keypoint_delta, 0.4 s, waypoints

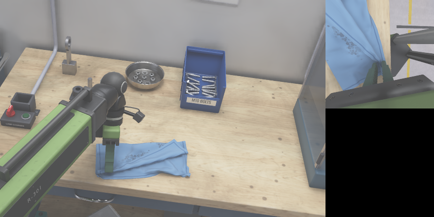R -68 961 841, 0 94 -33, 8 -33 -94, 15. Camera 987, 6 65 76, 100 -10 0

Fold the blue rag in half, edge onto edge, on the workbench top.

R463491503585486499580484499
